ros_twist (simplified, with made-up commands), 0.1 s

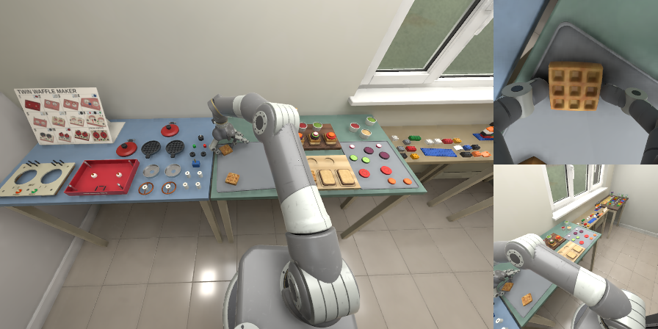R 704 302 22, 1 -1 -100, 58 -81 2, 56, tips 0 -42 167, 30 124 157, 0 37 167, -30 124 157. Base. Camera 15 160 778, 61 2 -79, 4 -100 0

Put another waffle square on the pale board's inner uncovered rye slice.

twist: {linear: {x: -0.001, y: 0.000, z: -0.011}, angular: {x: 0.00, y: 0.00, z: 0.00}}
gripper: {position: 0.043}
thumb: {thumb_x: 0.000, thumb_y: -0.011, thumb_z: 0.023}
index: {index_x: 0.000, index_y: 0.000, index_z: 0.000}
middle: {middle_x: 0.000, middle_y: 0.093, middle_z: 0.078}
ring: {ring_x: 0.000, ring_y: 0.000, ring_z: 0.000}
cmd_vel: {linear: {x: 0.000, y: 0.000}, angular: {z: 0.00}}
